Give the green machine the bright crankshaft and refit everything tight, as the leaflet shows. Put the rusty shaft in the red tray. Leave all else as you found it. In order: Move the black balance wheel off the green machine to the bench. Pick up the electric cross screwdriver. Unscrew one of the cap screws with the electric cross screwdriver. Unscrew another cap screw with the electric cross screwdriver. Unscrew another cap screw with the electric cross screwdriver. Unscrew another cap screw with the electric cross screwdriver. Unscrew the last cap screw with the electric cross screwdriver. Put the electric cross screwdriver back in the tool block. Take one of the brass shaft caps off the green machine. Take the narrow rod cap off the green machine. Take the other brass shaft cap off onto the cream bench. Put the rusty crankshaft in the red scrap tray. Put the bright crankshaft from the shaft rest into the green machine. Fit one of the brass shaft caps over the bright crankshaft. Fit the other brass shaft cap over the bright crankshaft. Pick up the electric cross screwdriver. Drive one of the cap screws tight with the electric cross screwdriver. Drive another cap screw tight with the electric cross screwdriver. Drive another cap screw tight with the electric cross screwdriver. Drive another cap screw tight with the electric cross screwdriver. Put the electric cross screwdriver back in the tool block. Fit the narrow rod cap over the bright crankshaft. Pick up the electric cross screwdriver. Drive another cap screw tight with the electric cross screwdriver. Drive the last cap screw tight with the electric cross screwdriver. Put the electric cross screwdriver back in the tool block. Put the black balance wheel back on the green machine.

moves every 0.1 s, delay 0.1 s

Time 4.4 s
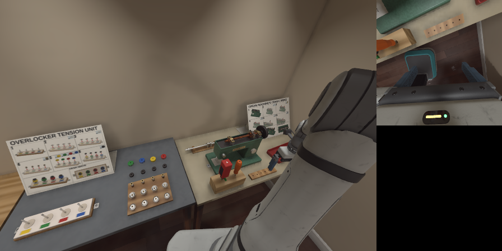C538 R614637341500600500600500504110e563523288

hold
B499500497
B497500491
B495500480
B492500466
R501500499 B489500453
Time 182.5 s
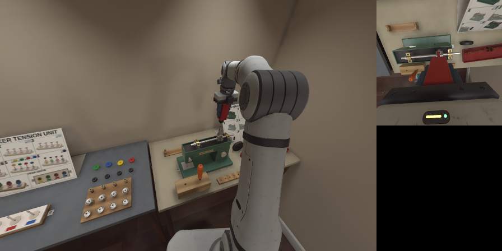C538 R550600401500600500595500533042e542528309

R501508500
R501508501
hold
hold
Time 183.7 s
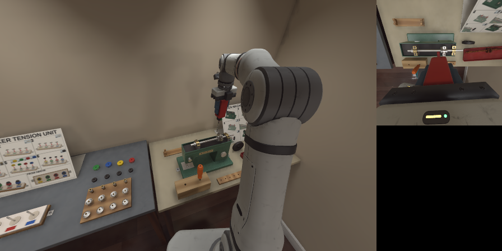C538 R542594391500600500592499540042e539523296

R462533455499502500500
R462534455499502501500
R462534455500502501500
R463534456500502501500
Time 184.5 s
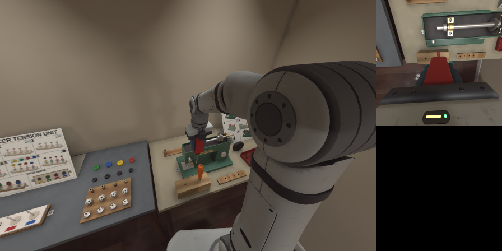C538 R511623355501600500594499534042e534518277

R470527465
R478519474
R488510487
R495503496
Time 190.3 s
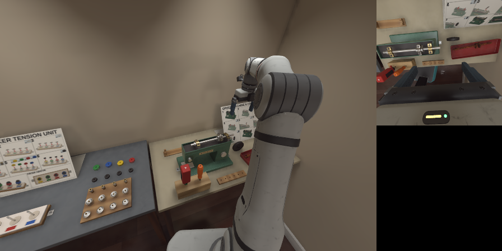C538 R579601404499600500595501532110e555534317

R532559526
R527563521
R521566517
R516569513
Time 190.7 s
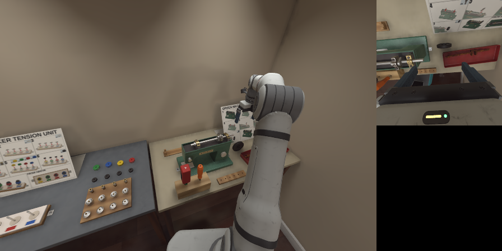C538 R591624413499600500595501532110e562546329

R512570509500500499500
R508570505
R504568503
R502557501
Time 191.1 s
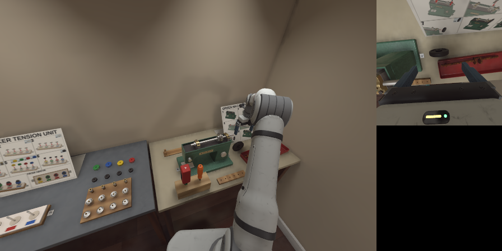C538 R595652417500600499595500532110e566557338

R500541501
R500521500
hold
hold
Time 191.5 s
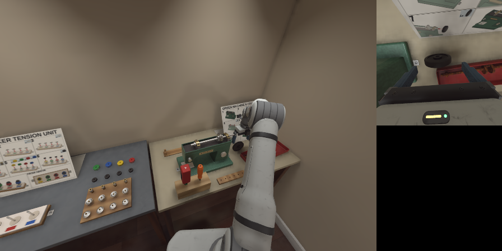C538 R595667417500600499595500532110e567562341

hold
R499513500
R497526500500501500500
R497535499
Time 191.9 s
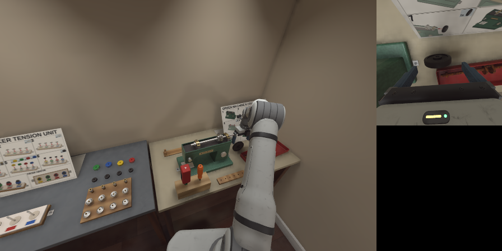C538 R595670417500600500595500532110e568564343

R499533500
R500531500
R500528500
R500517500
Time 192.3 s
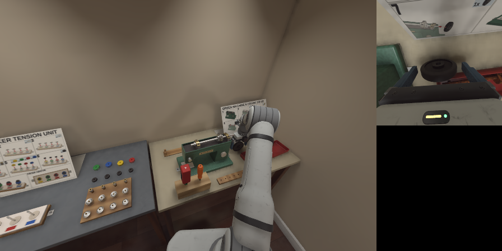C538 R594684417500600499595500531110e569571346

hold
R500499500
R500499500501500500465
R500500500
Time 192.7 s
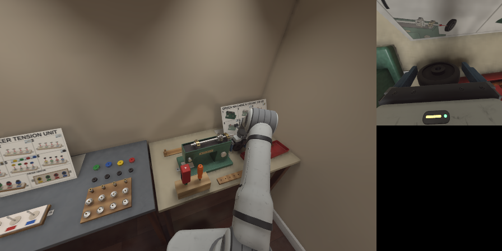C538 R594687417500600500595500531110e569572347

hold
hold
hold
hold
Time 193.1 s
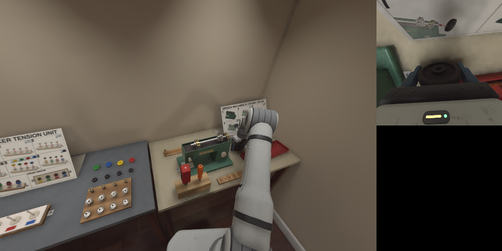C538 R594687417500600500595500531088e569572347

hold
hold
R500496500
R500490500500502500500
R500479500500512500500
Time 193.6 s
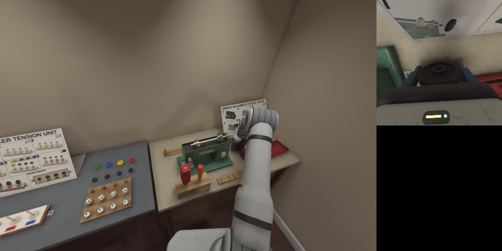C538 R594685417500600500595500530087e569571346

R500469500500522500500
R499460499500530500500
R498455499500535501500
R496455497500537501500
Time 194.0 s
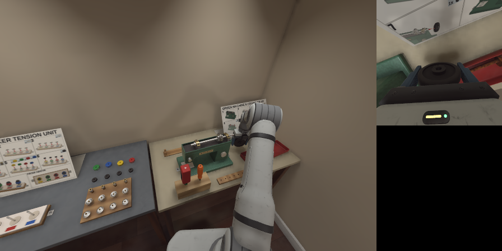C538 R594670417500600501600500492087e567563342

R494457495500537501500
R490460491499537500500
R486461489499537500500
R482464486500537501500
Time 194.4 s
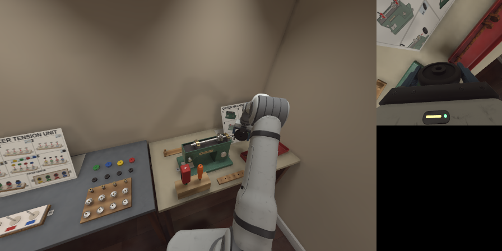C538 R590654414500600500582500443087e563552335

R480467484500536501500
R481475484500532501500
R484485487500527500500
R490500493500522500500
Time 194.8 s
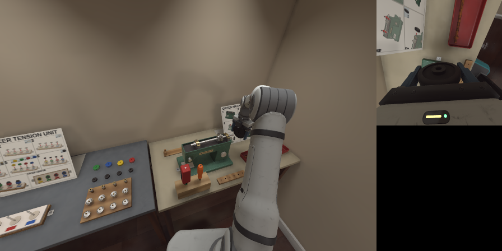C538 R583644408500600500548500413087e559543328

R495510496500519500500
R494511497499511501500
R490504497500504500500
R491499497
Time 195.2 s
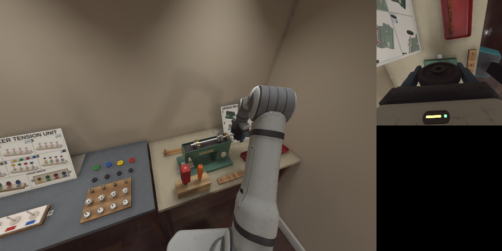C538 R580647406500600500532500405087e557543328

hold
hold
hold
hold
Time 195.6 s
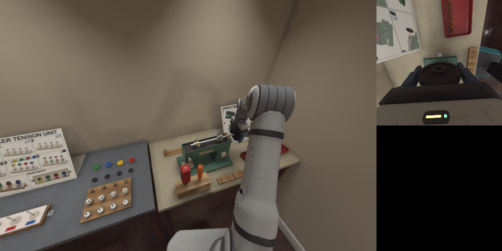C538 R579647406500600500533500405087e557543327

R498499499
R496499499
R494499498
R494499498
R494499498
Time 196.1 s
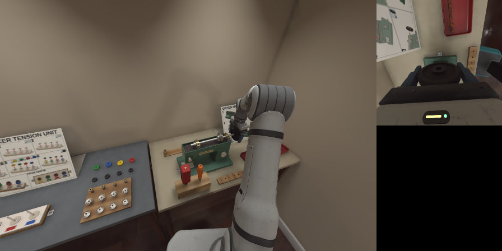C538 R577646405500600500533500405087e556542327

R494499498
R494499498
R494499498
R494499498
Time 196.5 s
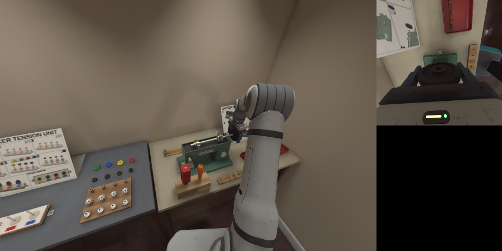C538 R575646405500600500533500405087e555541326

R494500497
R494500497
R494500498
R494499498
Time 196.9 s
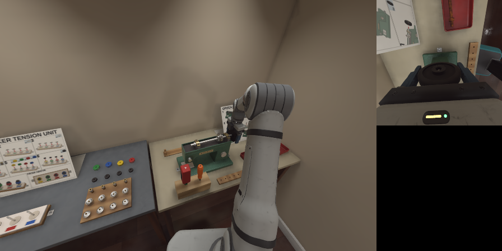C538 R572646404500600500533500405087e553540325

R494499498
hold
hold
hold
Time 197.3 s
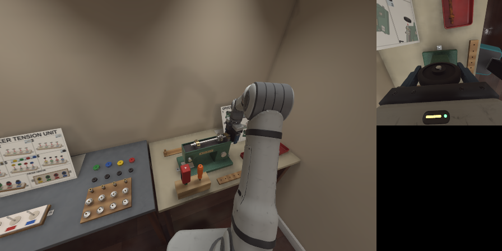C538 R570646403500600500533500405087e553540325

R500500499500501501523
hold
R500500499500500500500
hold
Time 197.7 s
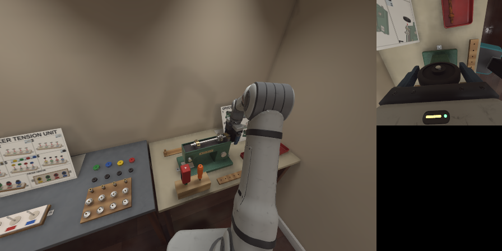C538 R570646403499600500532500405103e553540325

hold
hold
R500496500
R500486500
R500472500
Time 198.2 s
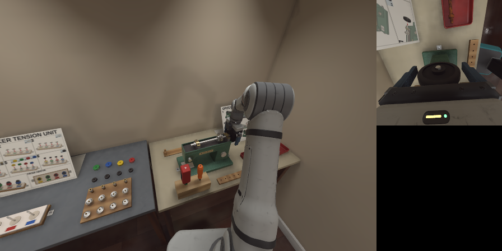C538 R570645403500600500532500405110e553539324

R500456499
R501446496
R504445487
R507451479
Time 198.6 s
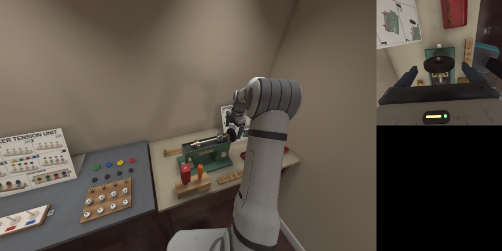C538 R571627402500600501532500405110e551533316

R508464476
R507477481
R503490490
R501497497
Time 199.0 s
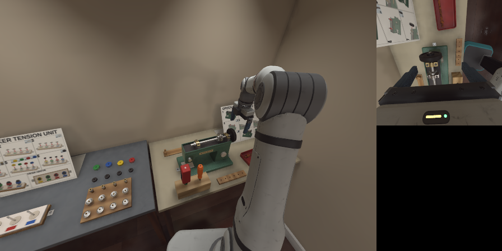C538 R573614394500600501532501405110e551528307

hold
hold
hold
hold
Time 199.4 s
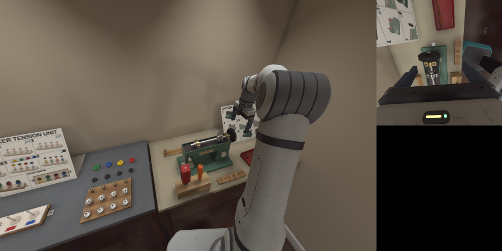C538 R574614394500600500532500405110e551528307

hold
hold
hold
hold
